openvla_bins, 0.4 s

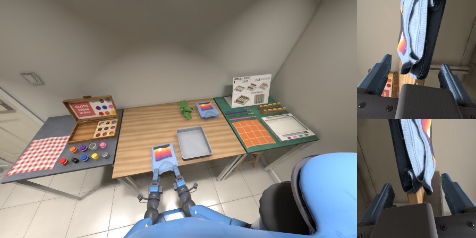R -20 353 810, -35 -56 75, -6 -79 -61, 83. L -141 370 795, -1 -61 80, 0 80 61, 83. Base. Camera 845, 0 -68 -74

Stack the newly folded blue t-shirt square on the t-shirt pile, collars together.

127 120 136 128 128 128 218 127 120 136 130 128 128 217 128 128 128
